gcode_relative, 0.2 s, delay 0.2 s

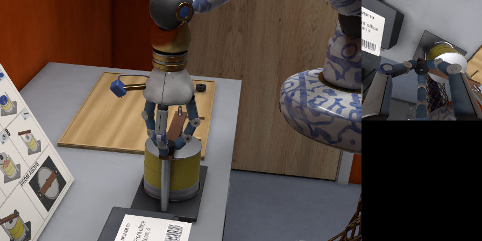R 446 480 955, 0 1 -100, -9 -100 -1, 24, tips 0 -20 146, 17 9 146, -17 10 146. Base. Camera 310 1409 1459, 11 -89 -44, -99 -14 5

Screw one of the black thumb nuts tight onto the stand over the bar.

G91 G1 X-0.4 Y-0.3 Z-0.1 A0.0 B0.0 C12.5 S28.8
M100 (thumb) 0.0 -2.4 0.5
M100 (index) 1.7 1.5 0.4
M100 (middle) -1.4 1.1 0.4
